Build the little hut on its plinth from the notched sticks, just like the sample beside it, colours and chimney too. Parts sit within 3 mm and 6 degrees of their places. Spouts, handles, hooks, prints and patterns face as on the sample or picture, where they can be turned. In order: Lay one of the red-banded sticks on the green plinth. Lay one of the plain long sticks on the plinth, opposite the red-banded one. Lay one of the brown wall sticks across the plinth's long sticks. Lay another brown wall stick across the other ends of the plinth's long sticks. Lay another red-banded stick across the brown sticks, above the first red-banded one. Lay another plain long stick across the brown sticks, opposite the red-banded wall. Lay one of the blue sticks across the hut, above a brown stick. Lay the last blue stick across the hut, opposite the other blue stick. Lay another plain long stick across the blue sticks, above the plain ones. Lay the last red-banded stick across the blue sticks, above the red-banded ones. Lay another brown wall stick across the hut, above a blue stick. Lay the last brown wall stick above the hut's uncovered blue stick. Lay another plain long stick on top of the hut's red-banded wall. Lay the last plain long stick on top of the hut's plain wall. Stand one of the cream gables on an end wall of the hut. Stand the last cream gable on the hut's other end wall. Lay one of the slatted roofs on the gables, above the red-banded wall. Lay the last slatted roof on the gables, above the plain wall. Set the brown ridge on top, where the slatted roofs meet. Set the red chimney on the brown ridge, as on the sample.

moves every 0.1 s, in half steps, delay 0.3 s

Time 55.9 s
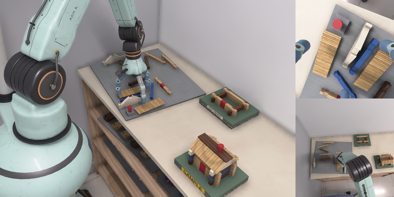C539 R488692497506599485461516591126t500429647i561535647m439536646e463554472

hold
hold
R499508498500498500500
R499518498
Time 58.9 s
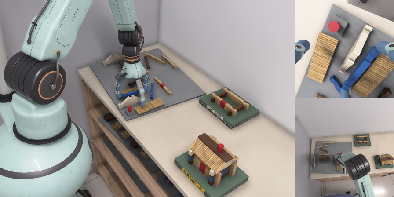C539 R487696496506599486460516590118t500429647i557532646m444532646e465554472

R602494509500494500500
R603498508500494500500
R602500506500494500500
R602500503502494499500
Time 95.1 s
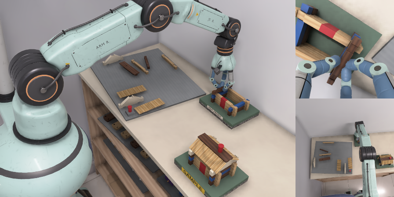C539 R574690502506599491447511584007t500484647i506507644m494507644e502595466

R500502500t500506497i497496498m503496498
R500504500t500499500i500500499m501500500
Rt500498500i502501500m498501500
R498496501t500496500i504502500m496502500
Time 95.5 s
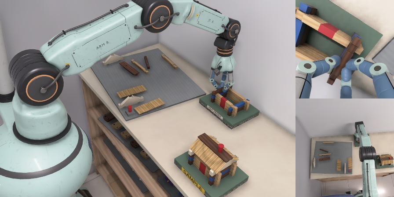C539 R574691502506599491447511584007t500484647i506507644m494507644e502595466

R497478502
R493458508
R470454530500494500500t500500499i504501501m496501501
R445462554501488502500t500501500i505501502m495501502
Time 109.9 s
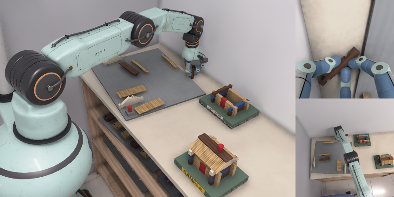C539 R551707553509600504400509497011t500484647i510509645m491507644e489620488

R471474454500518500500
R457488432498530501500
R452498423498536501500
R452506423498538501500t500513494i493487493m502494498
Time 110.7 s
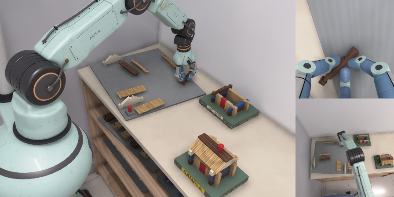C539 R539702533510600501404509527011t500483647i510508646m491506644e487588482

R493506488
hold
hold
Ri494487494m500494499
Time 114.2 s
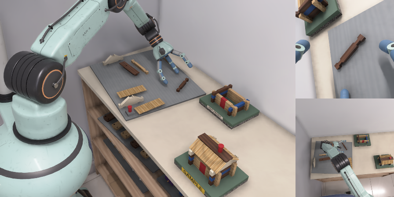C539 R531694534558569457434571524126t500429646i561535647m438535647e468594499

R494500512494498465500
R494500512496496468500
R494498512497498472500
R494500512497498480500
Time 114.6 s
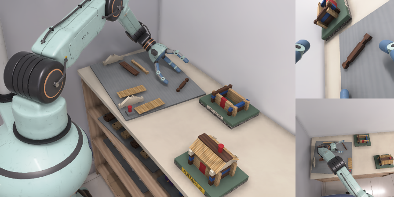C539 R531693536573548452455587519126t500429646i561535647m438535647e463604504

R496500511499498488500
R499498506
R501500502499500498500
hold
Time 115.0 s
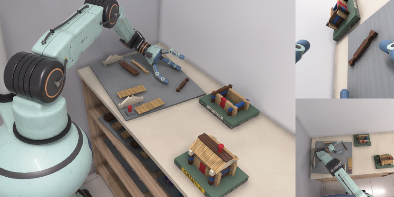C539 R529693539582534453471594516126t500429646i561535647m438535647e459612507

hold
hold
B500495500
B500487500
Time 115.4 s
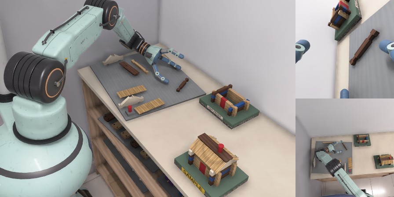C539 R530692539582532453472595516126t500429646i561535647m438535647e459614507

B500479500
B500474500
B500473500
B500477500
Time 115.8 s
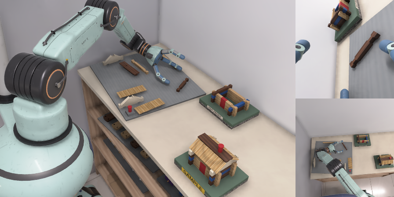C539 R531692537582532453472595516126t500429646i561535647m438535647e460614505

B500485500
B500494500
hold
hold
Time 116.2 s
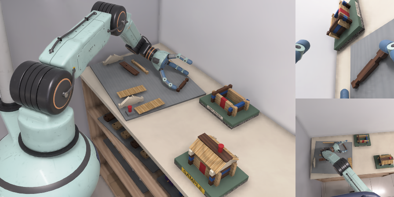C539 R538692527582532453472595516126t500429646i561535647m438535647e466614496

hold
hold
hold
hold
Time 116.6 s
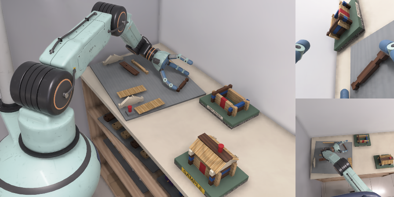C539 R538692527582532453472595516126t500429646i561535647m438535647e467614495

R504506499
R506514498
R506520498501500502500
R502520499
R500516500
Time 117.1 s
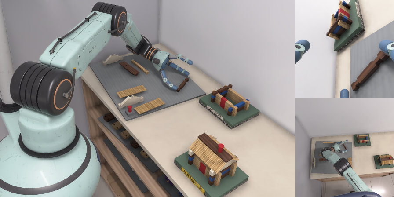C539 R538693527582532453472595516126t500429646i561535647m438535647e467615495

R500512500
hold
R500502500
hold
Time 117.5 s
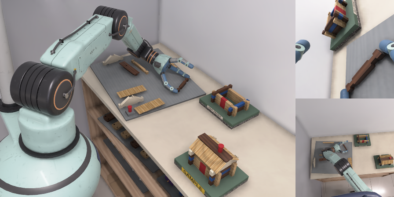C539 R539697527582533453471594516126t500429646i561535647m438535647e468618495

Ri500502500m501501500
Rt500509500i495499500m505499500
R500504500t500508500
R500506500t500505500i495498500m505498500
Rt500501500i495498500m505498500
hold
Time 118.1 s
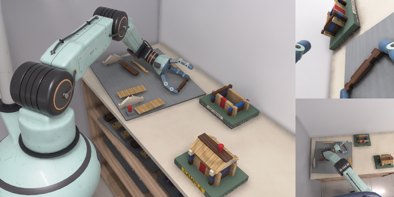C539 R539698527582533453471594516120t500433647i560534647m440534647e468618495

Rt500501500i499501500m501501500
Ri498500500m502500500
Rt500503501i491496501m509496501
Rt500511501i481490501m519490501
Rt500519500i471485499m529485499
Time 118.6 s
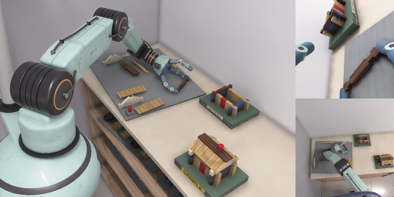C539 R539698527582533453471594516114t500436647i558532646m442532646e467619495

Rt500517499i469486498m531486498
Rt500508500i473491499m527491499
Rt500485500i500505500m500504500
Ri500507500m501506500
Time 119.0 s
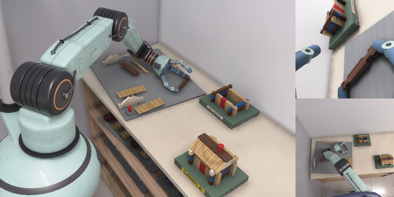C539 R539698527582533453471594516102t500446648i556526647m444526647e467619495

R500498497t500486499i499508500m501507500
R499492486501502504500i497506500m503506500
R496488475501504512500i495506500m505506500
R498486474504506522500i494505500m506506500
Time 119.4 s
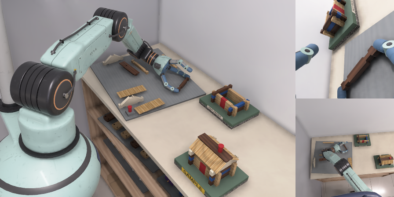C539 R539698527582533453471594516109t500441647i558528647m442527646e467619495

R499490476506510531500i493503500m507504500
R500492480508510534500m507501500
R500494483511510534500i492498501m508499501
R501492484514508535500i491497501m508497501
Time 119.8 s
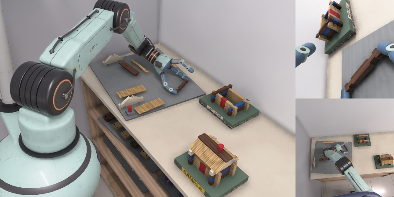C539 R538696522576543451461590519115t500438647i557535646m443535646e469611494

R501492482514508532500i491496501m509496501
R501492482517508532500i490495501m509496501
R501494482517508532500i490495501m510495501
R501492482517508530500i489495501m511495501
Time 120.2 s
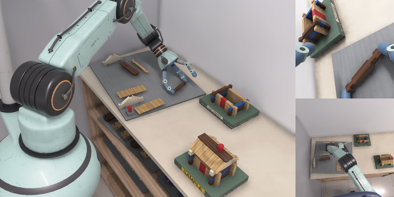C539 R538695518559564451441576529115t500438646i557535646m443536646e474600489

R501492482519508528500i489496501
R500494480522508529500i488496501m512496502
R502496479522508529500i487497501m513496502
R502496479522508526500i487497501
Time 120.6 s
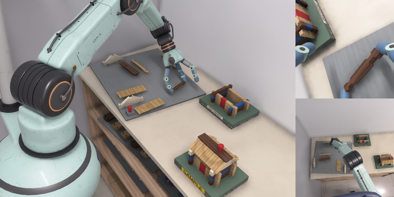C539 R537694514539581457428556541112t500438646i557532646m443532646e479589483

R500498477524510525500i486497501m514497501
R499500476525510524500m514497501
R499502476525510524500i485497501
R500504477527512522500m515497501
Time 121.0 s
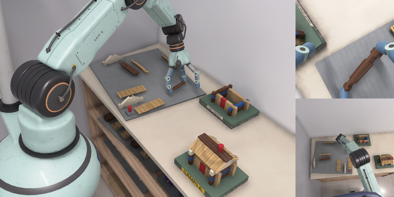C539 R537694510519593470422533553112t500438647i557531646m444531647e485581475

R500510477527514520500i484497501
R500514477529516518500m516497500
R500518480526518515500i483496501m517497500
R500524483524518512500
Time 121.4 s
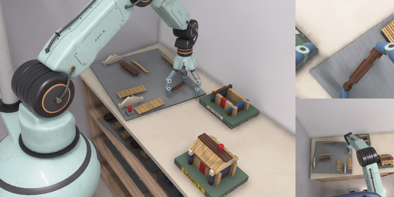C539 R536695506501599488424509564111t500438647i556531646m444531647e490576467

R499530488519516508500i482496501m517497500
R498530494512510506500i481497501m518497500
R499524498
R500514500503502500500i480497501m519498500
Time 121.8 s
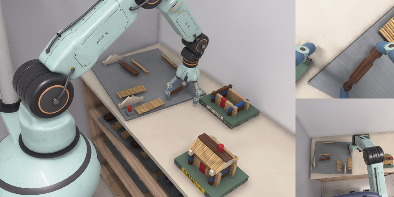C539 R535699502490599507433488573111t500438647i557531646m444531646e495574459

hold
Ri479497500
Rm520498500
R502494499i478497500
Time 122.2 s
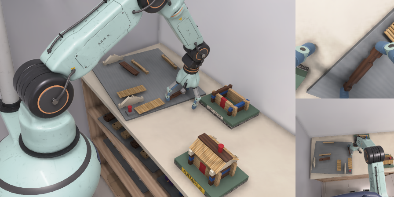C539 R535704502489599512435484575111t500438647i557531646m444531646e498576458

R505476496m521498500
R512456489i477497500
R533444468501502502500
R558444447505504504500i476497500m522498500
R575456436506506505500
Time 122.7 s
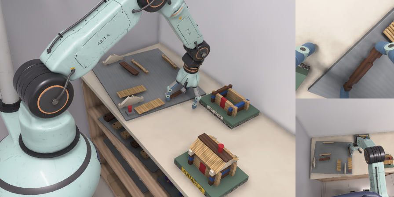C539 R536701502489599512436484575111t500438647i556531646m444531646e497575458

R584466435505506506500i475497500m523498500
R590472440505506506500
R593476448506506505500i474497500m524497500
R598476454505506504500i474496500
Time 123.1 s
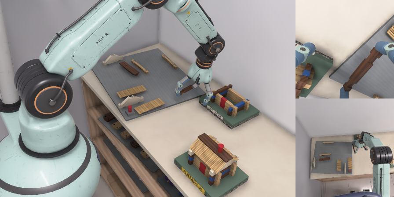C539 R547690492487598515438480576111t500438647i556531646m444531646e500570449

R601478462505506504500i473496500
R603486468506506505500m525497500
R600498470506506505500
R584520475505504504500i472496499m526497500
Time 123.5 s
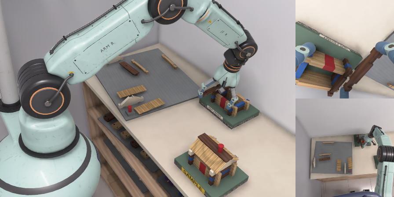C539 R567684481484597520443474578111t500438647i556531646m444531646e509578440

R561538482
R531542492m527497499
R512532499502502499500i471496499m528497499
R504514502
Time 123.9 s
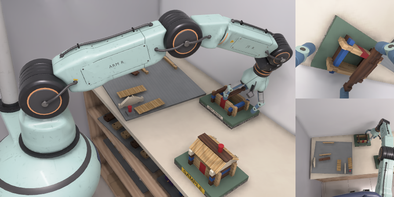C539 R588684475481595524447469579111t500438647i556531646m444531646e520601435

hold
Ri470495499m529496499
R500500500
R500502500m530496499
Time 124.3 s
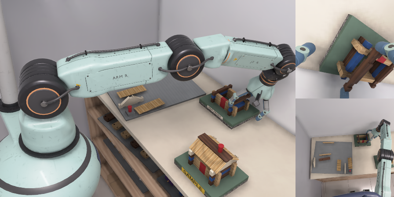C539 R593690474481595525447468579111t500438647i556532646m444532646e523615434

R500506500i469495499
R498510501503500500500i469495498
R498510501m531495498
R500510500501500502500i468495498
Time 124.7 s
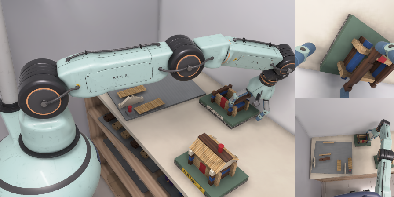C539 R593690474481595525447468579111t500438647i556531646m444532646e523615434

R498512501m532495498
R500510500
R500506500i467495498m533495498
R500504500
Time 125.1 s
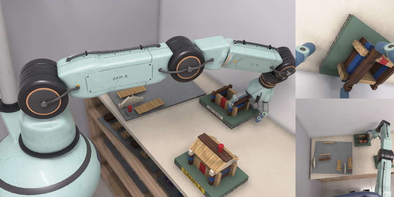C539 R592692474480594527448467578111t500438647i556531646m444532646e523617433

hold
Ri466495498m534494498
hold
Ri500502501m501501501
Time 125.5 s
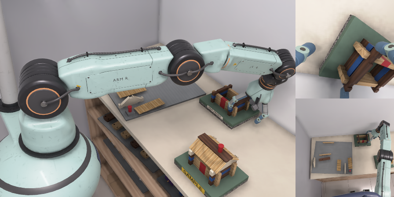C539 R592694474480594527448467578111t500438647i556531646m444532646e523618433

Ri506503500m495503500
Rm494504499
Ri507503499m493504499
hold
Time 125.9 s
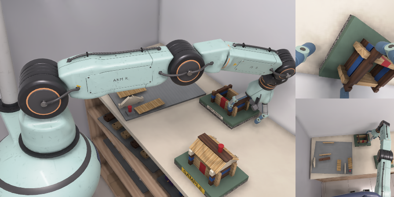C539 R592694474480594527448467578113t500438647i557532647m443532646e523618433

Ri502502500m498501500
Rm500500501
Rm501500501
hold
hold
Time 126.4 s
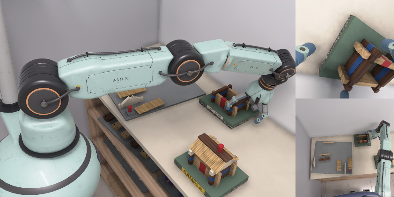C539 R592694474480594527448467578123t500438646i564536646m436536646e523618433

hold
R500478500t500506500i489494500m510494500
R498454504
R486436521500496497500i489494500m510494500
R472430543501490494500t500503500i489494500m510494500
R458448564501482492500i489494500m510494500
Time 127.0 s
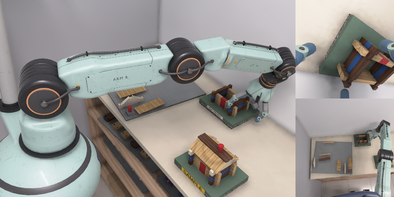C539 R593692474480594527448467578120t500439646i562535646m438535647e523617433

R449472578502474489500t500503500i489494500m510494500
R448492577502470486500t500505500i489494500m510494500
R449502576504468485500t500507500i490494500m510494500
R452506573504468485500t500508500i490494500m511494500
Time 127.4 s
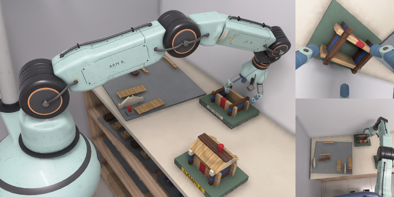C539 R585679484482595526438469572092t500445646i545526646m453527647e519599438

R454508572502468486500t500511500i490494500m511494500
R451508572501468484500t500512500i490494500m511494500
R451506572501468484500t500512500i490494500m511494500
R451506574502468486500t500512500i490494500m511494500
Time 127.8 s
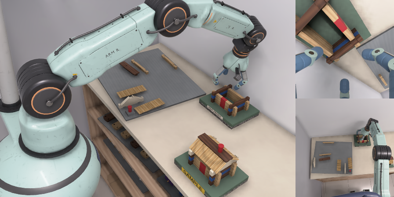C539 R576679499487596525422474557072t500451646i535521646m463521647e511588447

R452508573500468487500t500512500i490494500m510494500
R451508572499468486500t500512500i496497500m505497500
R451508572499468486500i498499500
R452508573499468486500t500505498i493496497m508495497
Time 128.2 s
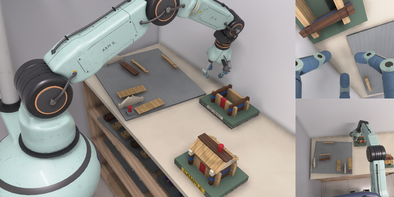C539 R564681516492597523407485533040t500468647i522513647m477513647e505584455

R451508574499466486500t500504500i498499500m502499500
R451508574499466486500t500506498i492496497m508495496
R451508572498468487500t500502501i502501501m498501501
R451508572498468487500t500504498i494496497m506497497
